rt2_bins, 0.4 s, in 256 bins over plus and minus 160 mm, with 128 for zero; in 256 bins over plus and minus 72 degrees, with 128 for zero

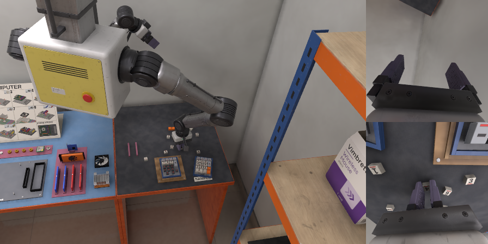R 272 -339 20, 0 0 -100, -58 82 0, 15. L 456 -118 517, 42 -53 -74, 78 62 -1, 94. Base. Camera -838 -524 1298, 71 12 -70, 23 -97 7

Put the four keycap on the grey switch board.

0 127 128 141 128 128 128 227 128 128 128 128 128 128 0 128 128 128
